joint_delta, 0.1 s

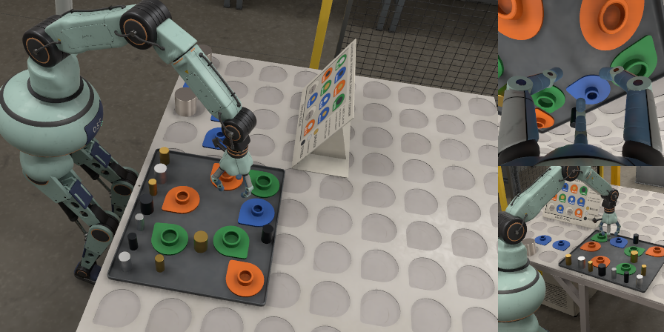R joints 17 50 76 3 47 -42, 563 -184 88, 0 0 -100, 93 38 0, 63, tips 0 -40 146, 34 20 147, -35 20 146. Torso joints 278. Base. Camera 677 -1191 1292, -5 67 -74, 98 16 7

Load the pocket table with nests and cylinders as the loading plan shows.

R500502497499502501501t500500500i500500500m500500500 B526530500
